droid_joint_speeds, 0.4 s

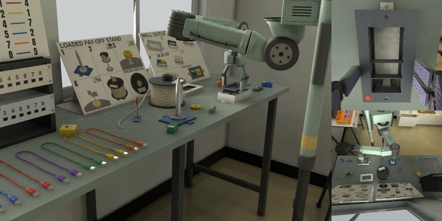R joints -7 101 90 124 81 83 -11, 448 -329 65, 0 0 -100, -96 28 0, 83. Torso joints 618. Base. Camera 94 1282 464, 37 -88 -31, -92 -39 1

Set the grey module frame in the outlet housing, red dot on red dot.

[0.01, -0.04, 0.09, 0.01, 0.09, -0.05, -0.01, 0.40, 0.000, 0.000, 0.000, 0.000]
